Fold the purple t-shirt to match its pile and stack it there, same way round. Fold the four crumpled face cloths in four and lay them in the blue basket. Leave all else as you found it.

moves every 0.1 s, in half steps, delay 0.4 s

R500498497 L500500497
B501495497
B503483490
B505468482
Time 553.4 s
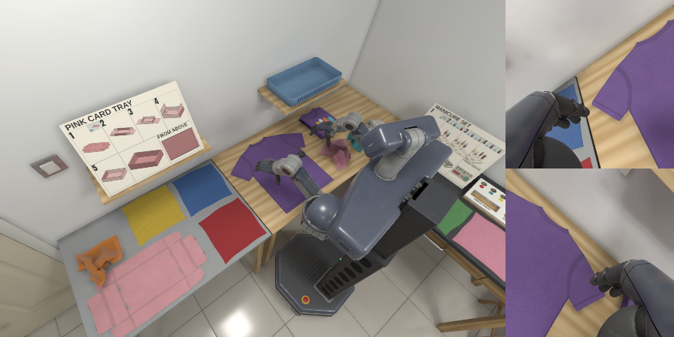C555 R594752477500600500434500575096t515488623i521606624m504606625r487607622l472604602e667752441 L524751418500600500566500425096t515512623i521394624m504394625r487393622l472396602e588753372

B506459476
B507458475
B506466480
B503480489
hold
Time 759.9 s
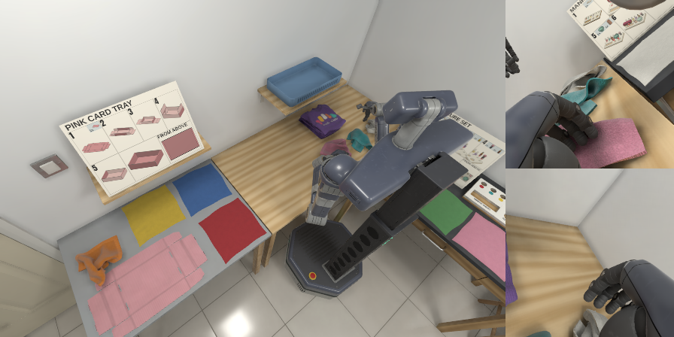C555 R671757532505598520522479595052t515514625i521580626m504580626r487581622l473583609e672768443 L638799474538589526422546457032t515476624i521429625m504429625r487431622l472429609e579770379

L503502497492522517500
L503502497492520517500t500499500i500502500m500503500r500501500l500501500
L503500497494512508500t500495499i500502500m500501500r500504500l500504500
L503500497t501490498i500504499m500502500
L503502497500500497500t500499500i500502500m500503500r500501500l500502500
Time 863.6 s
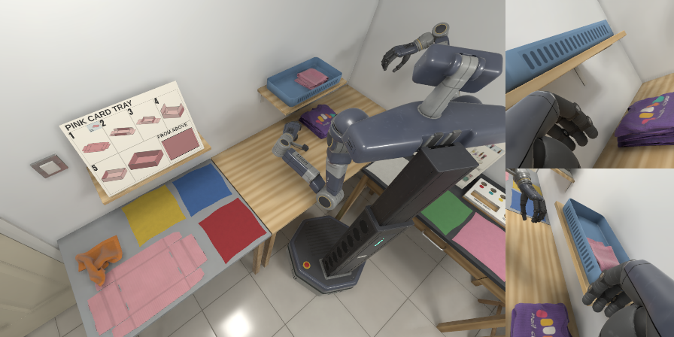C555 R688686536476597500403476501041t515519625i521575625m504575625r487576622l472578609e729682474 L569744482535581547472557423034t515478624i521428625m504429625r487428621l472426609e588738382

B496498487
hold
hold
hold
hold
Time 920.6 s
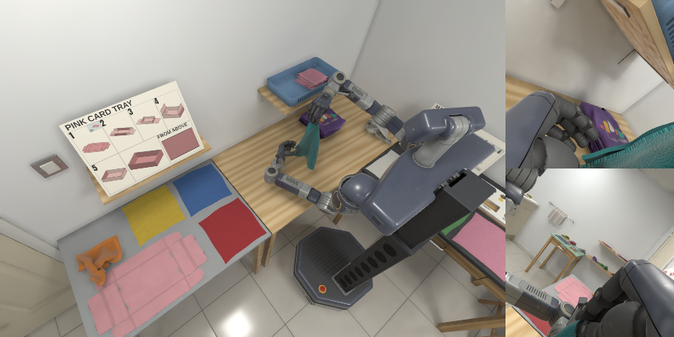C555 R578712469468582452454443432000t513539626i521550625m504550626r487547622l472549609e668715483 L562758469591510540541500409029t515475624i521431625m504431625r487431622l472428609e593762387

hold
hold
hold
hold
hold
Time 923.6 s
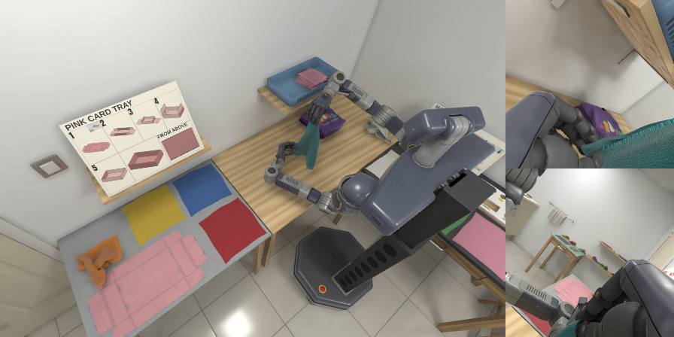C555 R578712469468582452454443432000t513539626i521550625m504550626r487547622l472549609e668715483 L562758469591510540541500409003t516459622i520440625m504441624r487443622l473441609e593762387

hold
Ll500501500
Lm500502499
hold
hold
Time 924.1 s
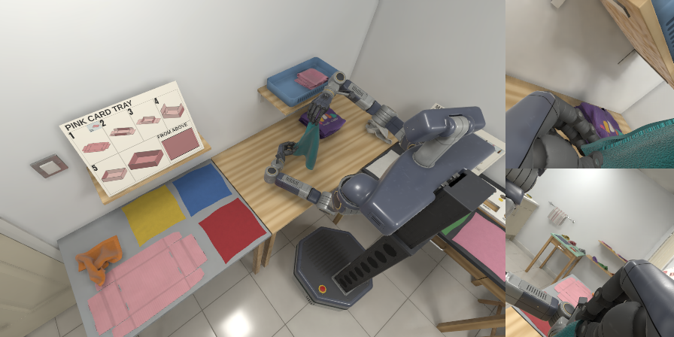C555 R578712469468582452454443432000t513539626i521550625m504550626r487547622l472549609e668715483 L562758469591510540541500409002t516458623i521440625m504442624r487445622l473443609e593762387

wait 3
R503498497500506500500 L499494490499500504500
R506496497500512497500 L496488484499498507500
R507496499499516496500 L494484480499498510500
R508496500499518496500 L494482480499498510500
R508498500500520494500 L492480480499496510500
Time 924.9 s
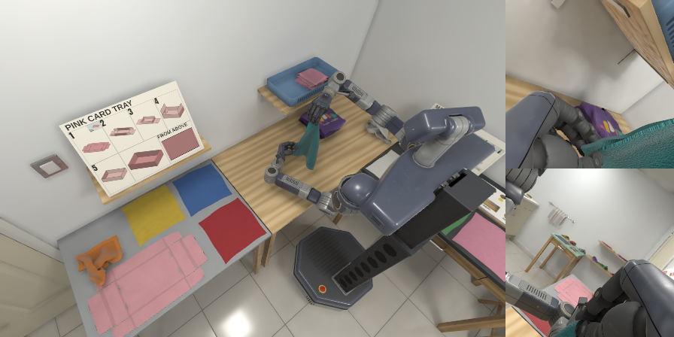C555 R578712469467582453453443433000t513539626i521550625m504550626r487547622l472549609e668715483 L562758469591511540541500409002t516458623i521440625m504442624r487445622l473444609e593763386

R507498499500522494500 L492480477497496511500
R507498499500522494500e537502500 L492478475496496513500
R507498499499524493500 L490476473496496513500t501489496
R508500497499526493500 L490476473496496513500
R508500497499526493500 L492476472497496514500
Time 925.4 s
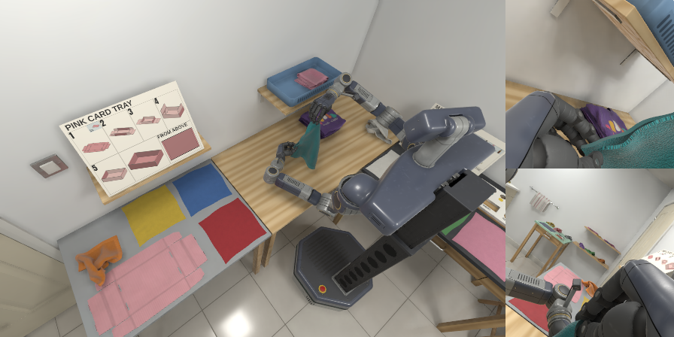C555 R580712469464583458440445442000t513539626i521550625m504550626r487547622l472549609e676718483 L560754465588520543543502410002t516458623i521440625m504442624r487445622l473444609e592763384

R507502499499526493500 L493476473497496514500
R506504497499528493500 L493474473497496514500
R506506497499528493500e537492497 L492476472496496516500
R506506497500526494500 L493478473496496516500
R504504496501518496500 L497486483
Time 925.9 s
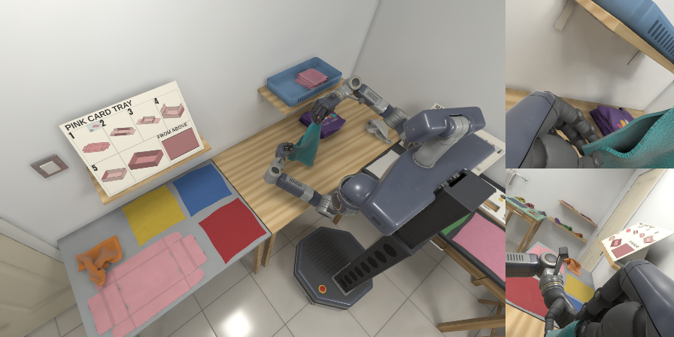C555 R582712470460585467424449461000t513539626i521550625m504550626r487547622l472549609e686718482 L557748457582534545547504412002t516458623i521440625m504442624r487445622l473444609e591764383

L499494493500498503500
R499500499500500500500
hold
hold
hold
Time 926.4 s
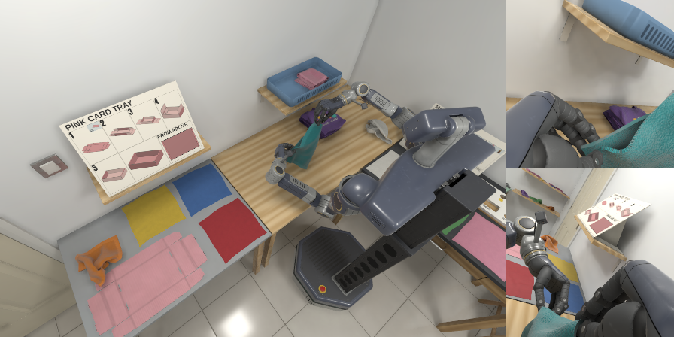C555 R583714469459587474415453476000t513539626i521550625m504550626r487547622l472549609e693717482 L555744452577543547549507413002t516458623i521440625m504442624r487445622l473444609e590764383

hold
R501498496
hold
hold
hold
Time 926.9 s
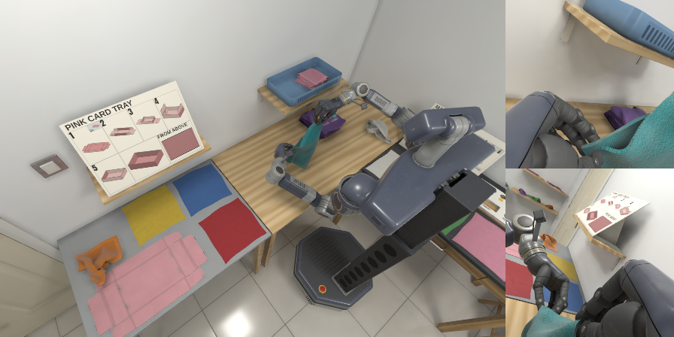C555 R583714470458587474415452476000t513539626i521550625m504550626r487547622l472549609e693717482 L555744452577543547549507413002t516458623i521440625m504442624r487445622l473444609e590764383

hold
hold
hold
hold
hold
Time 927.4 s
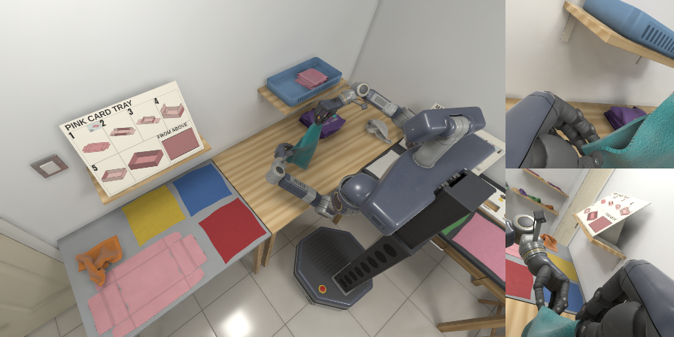C555 R583714470458587474415452476000t513539626i521550625m504550626r487547622l472549609e693717482 L555744452577543547549507413002t516458623i521440625m504442624r487445622l473444609e590764383

hold
hold
hold
hold
hold
hold
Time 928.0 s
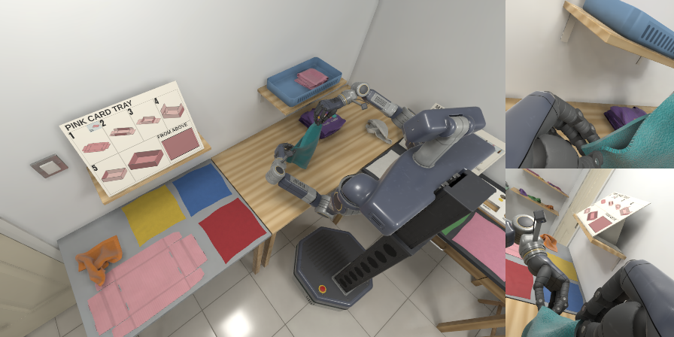C555 R583714470458587474415452476000t513539626i521550625m504550626r487547622l472549609e693717482 L555744452577543547549507413002t516458623i521440625m504442624r487445622l473444609e590764383

R503504500 L496492496501500501500
R506512503500502500500 L490482493503500503500
R506516506501502501500 L489476492503500506500
R506518506501502501500 L489474492503500506500
R506520506503504500500 L487470493504500507500
R506522506 L486466492504498507500
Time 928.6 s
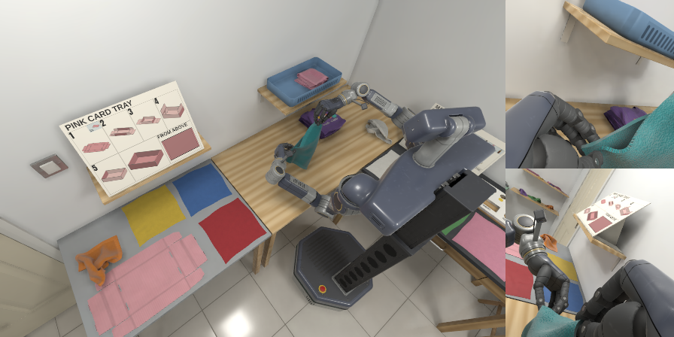C555 R583715470458587474415452476000t513539626i521550625m504550626r487547622l472549609e694718481 L554743452577543547549508413002t516458623i521440625m504442624r487445622l473444609e589764384

R503526506503502503500 L487464493504498507500
R501528504503502503500e508518492 L489462494504500507500
R500528503501504501500e507514493 L490462496506500508500
R499526504501504501500e503516492 L493462496506498508500e477492508
R496526501503502503500e500516492 L496462496504500507500e477494503
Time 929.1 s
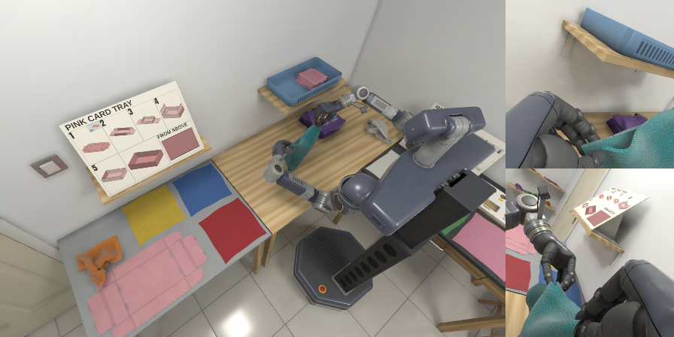C555 R584721472457587477415452477000t513539626i521550625m504550626r487547622l472549609e696723479 L550734450573547550549514414002t516458623i521440625m504442624r487445622l473444609e585761390

R494524500503502503500 L494464497506500506500e477492503
R494522497 L497468500506500506500e479496501
R494522497503502500500 L500470500504498507500
R493518499 L500474500503498506500
R494514497501502501500 L501478501503500503500
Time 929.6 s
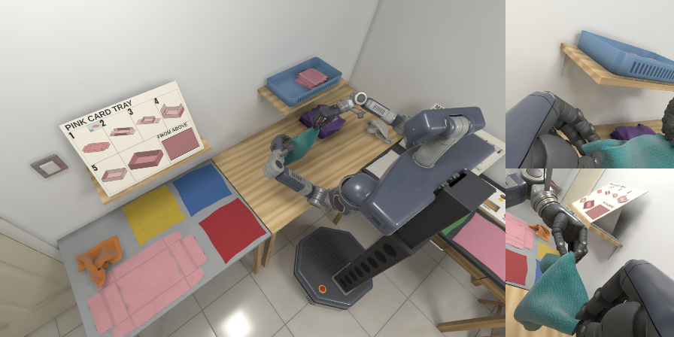C555 R583729474454586479416450479000t513539626i521550625m504550626r487547622l472549609e697727477 L548724450569550552548522415002t516458623i521440625m504442624r487445622l473444609e580758393

R497508497 L503488500
hold
L500498497
L500498497
Lt500491497m500502500
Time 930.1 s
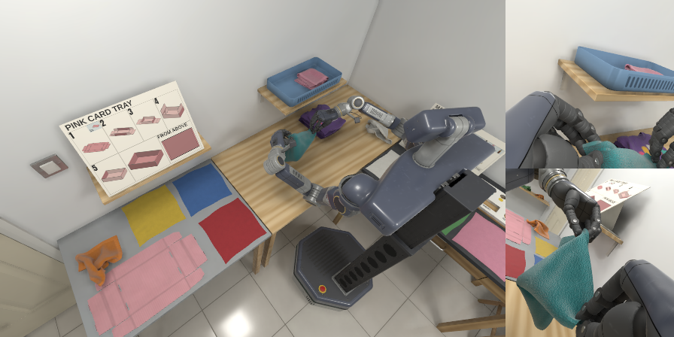C555 R581733474453586481416450479000t513539626i521550626m504550626r487547622l472549609e697730475 L548719451567551554548526416002t516458623i521440625m504442624r487445622l473444609e577757395

Lt500494498i500507498m500501500
Lt500496498i500506498
L497498494t500497499i500506499r500501500
L493496493t500498499i499505499e489500494
L492494492m500500501e484502490
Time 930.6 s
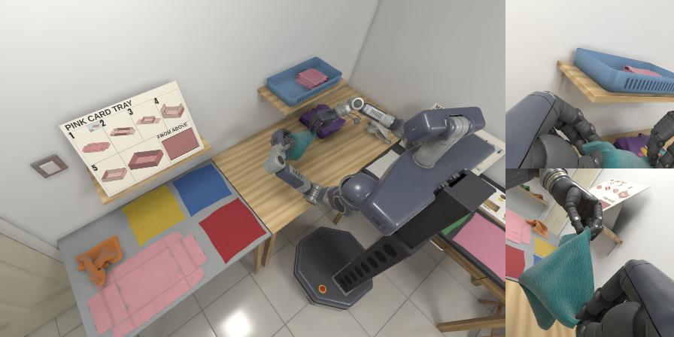C555 R581733474453586481416450479000t513539626i521550626m504550626r487547622l472549609e697730475 L548719451567551554548526416002t516458623i521440625m504442624r487445622l473444609e577757395

L492494492t500498500i500503499e484502490
R500500497 L492494492t500498500e484502493
L492496492l500501500e486500494
Li500502499r500501500e492500497
L500498497
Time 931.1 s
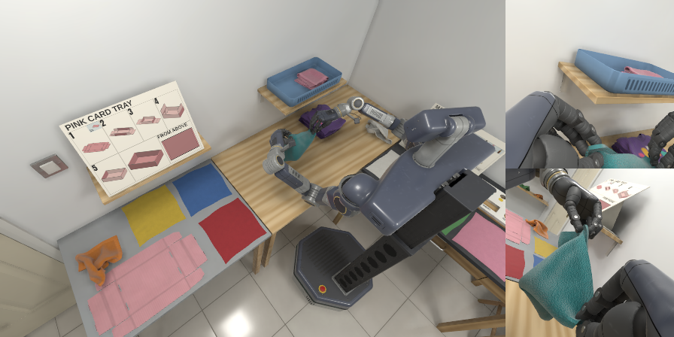C555 R581733474453586481416450479000t513539626i521550626m504550626r487547622l472549609e697730475 L546718450567551554548526416003t516460623i521441625m504442625r487446622l473444609e574757393

Ll500501500
hold
hold
hold
hold
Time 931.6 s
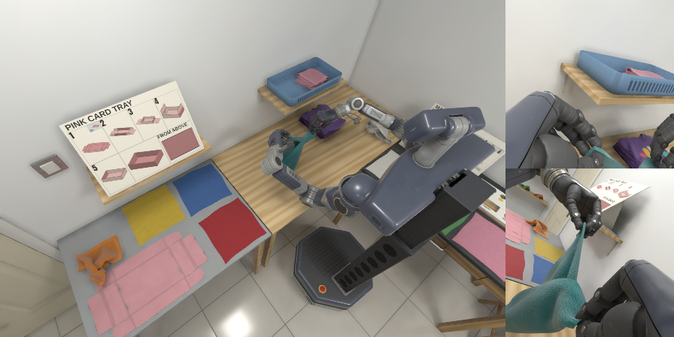C555 R581734474453586481416450479000t513539626i521550626m504550626r487547622l472549609e697730475 L545717449567551554548526416002t515459623i521443625m504442625r487447622l473445609e572757393

hold
hold
hold
hold
hold
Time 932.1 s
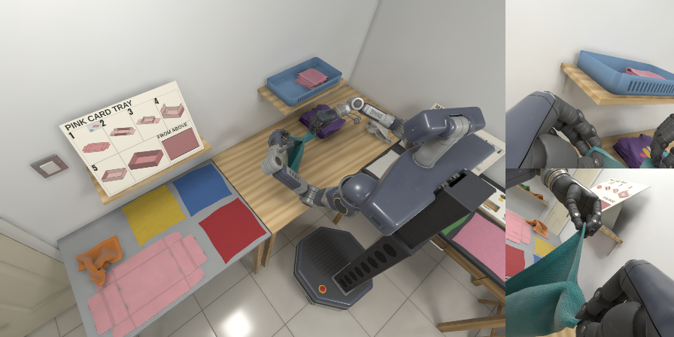C555 R581734474453586481416450479000t513539626i521550626m504550626r487547622l472549609e697730475 L545717449567551554548526416002t515459623i521443625m504442625r487447622l472445609e572757393

hold
hold
hold
hold
hold
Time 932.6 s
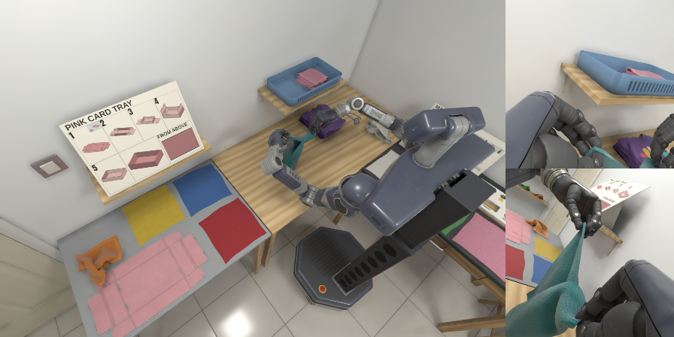C555 R581734474453586481416450479000t513539626i521550626m504550626r487547622l472549609e697730475 L545717449567551554548526416002t515459623i521443625m504442625r487447622l472445609e572757393

hold
hold
hold
hold
hold
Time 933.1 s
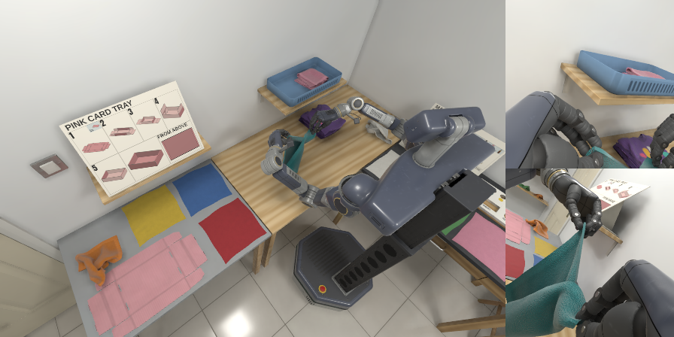C555 R581734474453586481416450479000t513539626i521550626m504550626r487547622l472549609e697730475 L545717449567551554548526416002t515459623i521443625m504442625r487447622l472445609e572757393

hold
hold
hold
hold
hold
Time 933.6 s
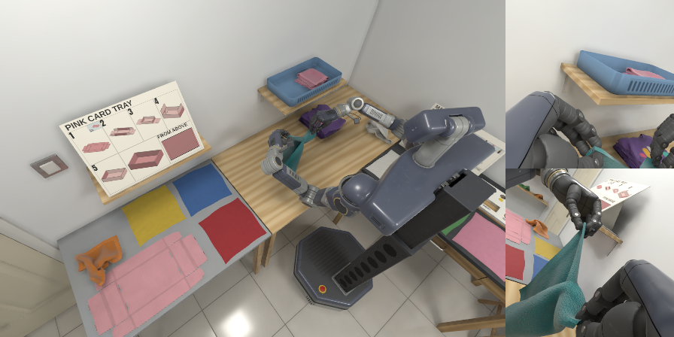C555 R581734474453586481416450479000t513539626i521550626m504550626r487547622l472549609e697730475 L545717449567551554548526416002t515459623i521443625m504442625r487447622l472445609e572757393

hold
hold
hold
hold
hold
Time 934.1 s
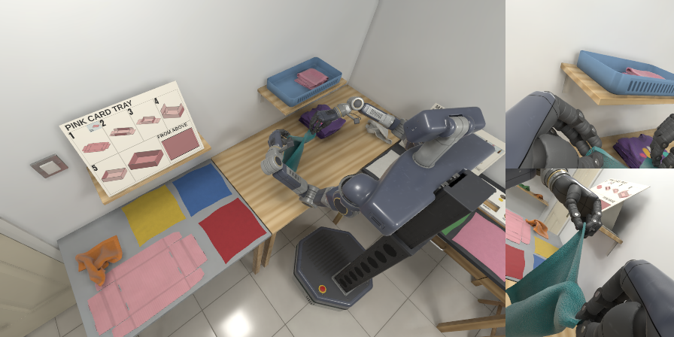C555 R581734474453586481416450479000t513539626i521550626m504550626r487547622l472549609e697730475 L545717449567551554548526416002t515459623i521443625m504442625r487447622l472445609e572757393

hold
hold
hold
hold
hold
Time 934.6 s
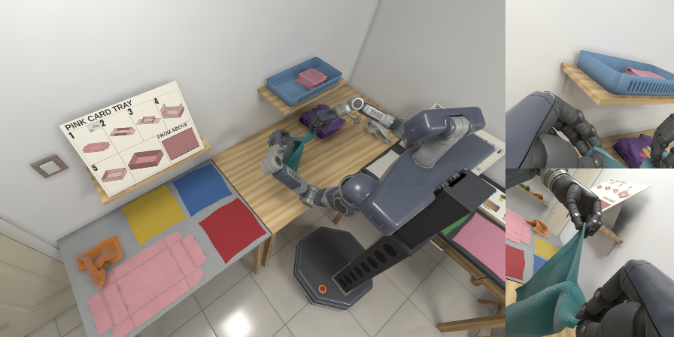C555 R581734474453586481416450479000t513539626i521550626m504550626r487547622l472549609e697730475 L545717449567551554548526416002t515459623i521443625m504442625r487447622l472445609e572757393

hold
hold
hold
hold
hold
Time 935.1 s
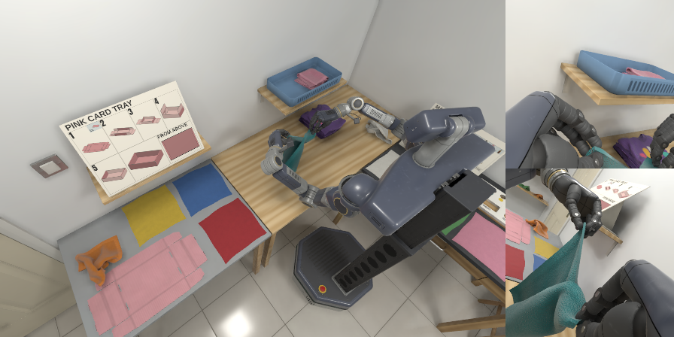C555 R581734474453586481416450479000t513539626i521550626m504550626r487547622l472549609e697730475 L545717449567551554548526416002t515459623i521443625m504442625r487447622l472445609e572757393

hold
hold
hold
hold
hold
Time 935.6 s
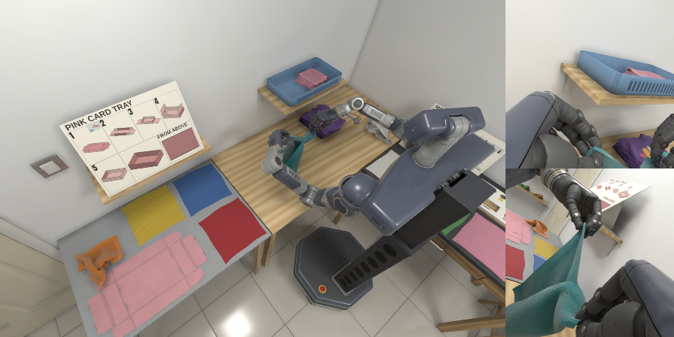C555 R581734474453586481416450479000t513539626i521550626m504550626r487547622l472549609e697730475 L545717449567551554548526416002t515459623i521443625m504442625r487447622l472445609e572757393

Lt500495498i499504499m500502499
Lt501489496i499507498m500503498
Lt502486495i499508498m500504499
Lm500503499
hold
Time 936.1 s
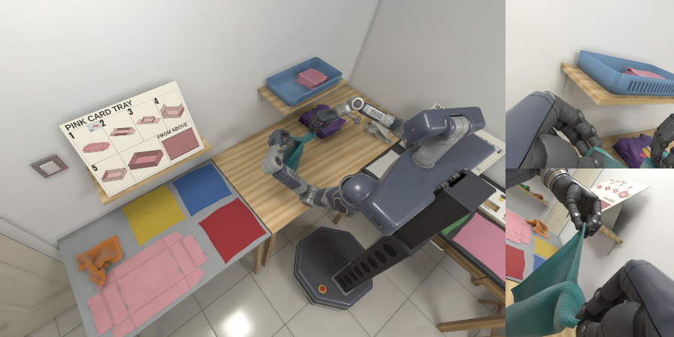C555 R581734474453586481416450479000t513539626i521550626m504550626r487547622l472549609e697730475 L545717449567551554548526416002t515459623i521443625m504442625r487447622l472445609e572757393

Lt502487495i500508497m500503499r500501500l500501500
Li500509497
hold
hold
Lt501486495m501503499r500501500
